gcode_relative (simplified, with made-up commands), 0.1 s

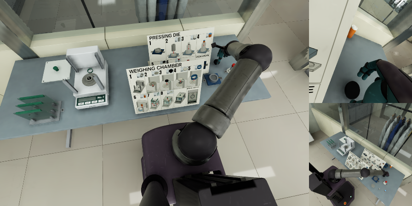R 649 -433 56, 0 0 -100, 87 -50 0, 55, tips 15 12 125, 24 82 125, 6 82 126, -10 40 66, -21 39 60. Base. Camera 3 142 846, 42 -7 -91, -16 -99 0

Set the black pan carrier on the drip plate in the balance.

G91 G1 X-0.4 Y0.1 Z-4.1 A0.0 B0.0 C0.0 S55.4
